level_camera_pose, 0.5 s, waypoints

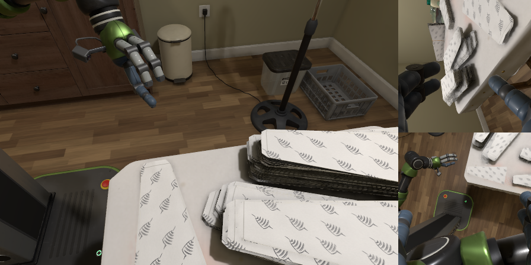R -270 -274 110, 30 92 25, 47 9 -88, 126, tips 0 -75 146, 12 74 147, -12 74 147. L -90 255 334, 56 38 -73, -23 93 30, 59, tips 0 39 145, 12 -37 147, -12 -38 147. Camera 1115, -1 75 66, 100 1 0
R433431278530592525547509412126t500500500i500500500m500500500 L477564333556538427477593530059t500500500i500500500m500500500

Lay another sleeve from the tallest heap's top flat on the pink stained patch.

R433432278530592525547509412126 L478564334557537427477593529059i500499500
